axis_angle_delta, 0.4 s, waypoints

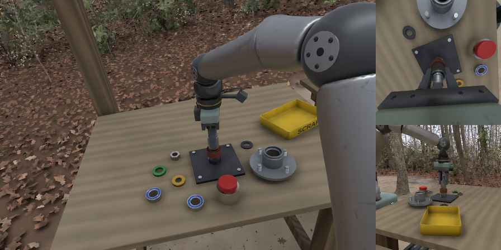R 568 96 99, 0 0 -100, -97 24 0, 31. Base. Camera -8 187 539, 84 -3 -54, -12 -98 -13

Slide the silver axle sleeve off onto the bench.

position: 0.5 -0.1 8.7; rotation: 0.04 -0.07 1.00 2.3; gripper: 2.5
base: 0.0 0.0 0.0
